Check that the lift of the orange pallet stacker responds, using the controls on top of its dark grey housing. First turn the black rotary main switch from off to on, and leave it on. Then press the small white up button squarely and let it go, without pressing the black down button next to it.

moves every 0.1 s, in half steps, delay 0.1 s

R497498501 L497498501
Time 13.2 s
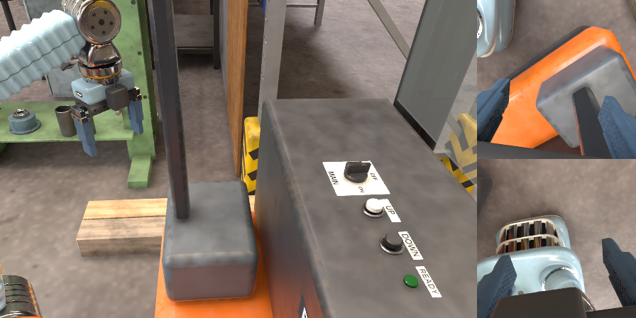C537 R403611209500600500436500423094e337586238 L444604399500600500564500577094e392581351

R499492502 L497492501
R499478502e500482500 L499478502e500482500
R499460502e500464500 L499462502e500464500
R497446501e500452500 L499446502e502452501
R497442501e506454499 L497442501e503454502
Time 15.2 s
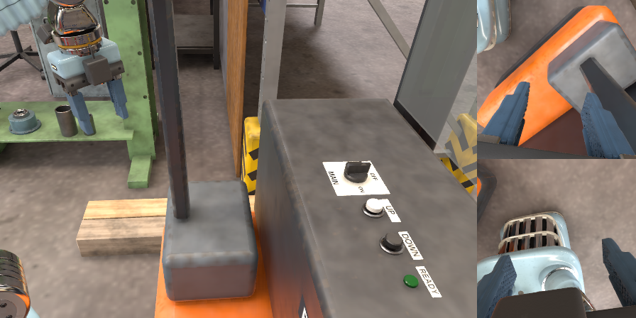C537 R403592209500600500436500423094e337567238 L446588387510599501574492567048e382563346

L569512397504530476500e472508477
L581508405504530476500e487504491
L588506409507528476500e499500497
L596504418508528477500e511496502
L602504424510528475500e523494508
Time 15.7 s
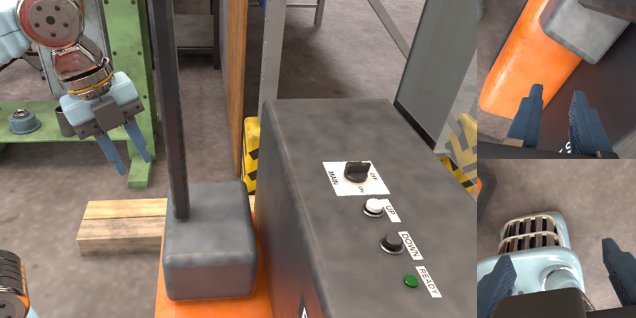C537 R403592209500600500436500423094e337567238 L467592361531595502585471544030e377565341

L610502434510528475500e537492513
L613500443511528476500e547492517
L620496458514528476500e560490521
L624494470514528476500e569490527
L629490488514528476500e577494533
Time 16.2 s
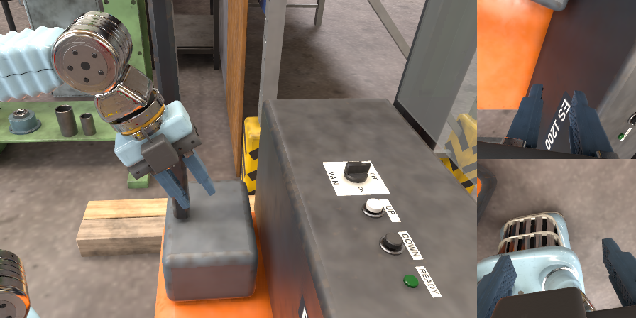C537 R403592209500600500436500423094e336567238 L495592348548587503585452520030e390562345

L628488504514524476500
L625486522512518479500
L620486537507512486500
L616484554506508492500
L608484565
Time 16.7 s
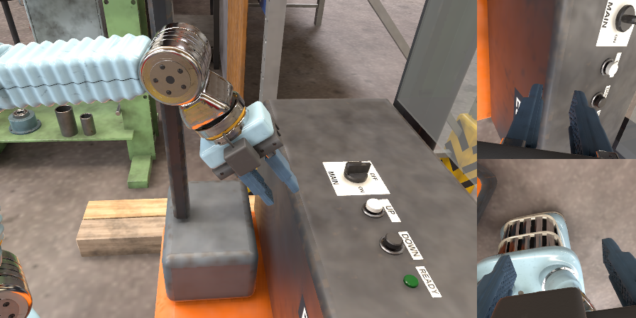C537 R403592209500600500436500423094e336567238 L524590353559581502580441503030e413564358

L596482572499500497500
L582484575
L565486565
L545490552
L523492530
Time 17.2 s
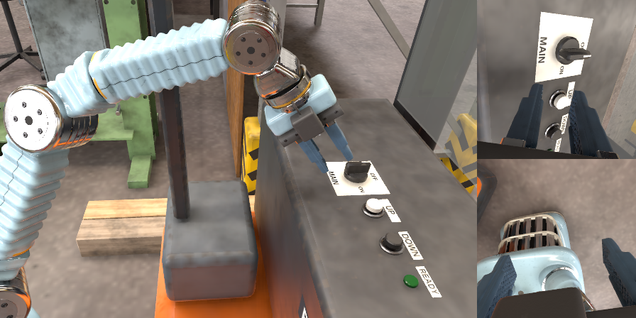C537 R403592209500600500436500423094e336567238 L543587368560580502580440503030e436576371

hold
L499496504
hold
hold
hold
hold
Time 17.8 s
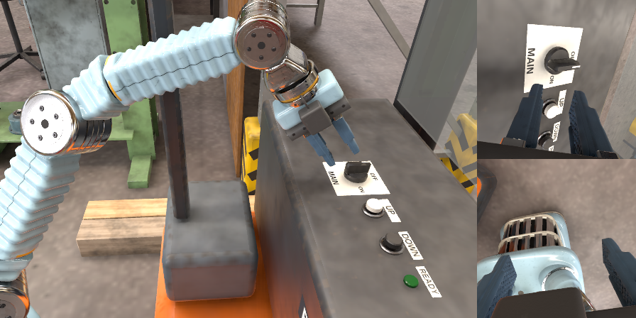C537 R403592209499600500436500423094e336567238 L544587370560580502580440503030e438577371

L496492499
hold
hold
L497496501
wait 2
L511508498
L527522496
L538532494
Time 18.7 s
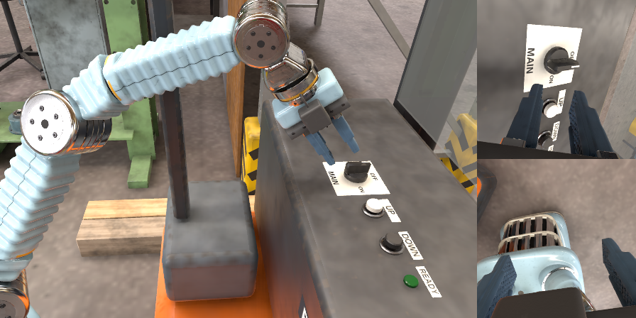C537 R403592209500600500436500423094e336567238 L545588370560580502580440503030e440578371

L537528499
L530520498
L523514501
L510504507501498498500
L503498514
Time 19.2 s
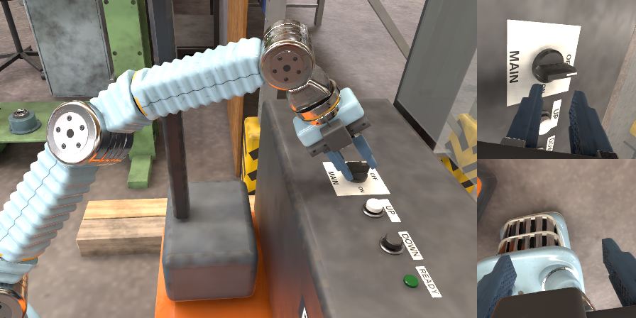C537 R403592209500600500436500423094e336567238 L553594369560580502580440503030e446582372

L495494518
L497496519
L500496522
L503496521
L508496520
